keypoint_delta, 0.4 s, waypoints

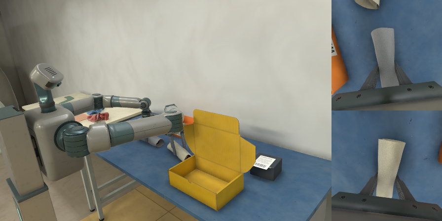R 9 726 1397, 11 96 -27, 93 0 37, 57. L -191 728 1641, 0 100 0, -76 0 -65, 51. Base. Camera 751, -3 31 95, 99 11 0

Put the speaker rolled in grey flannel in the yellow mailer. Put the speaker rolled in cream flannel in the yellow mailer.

R499485502507500503489501496 L499485500511499509487500491 B500500500
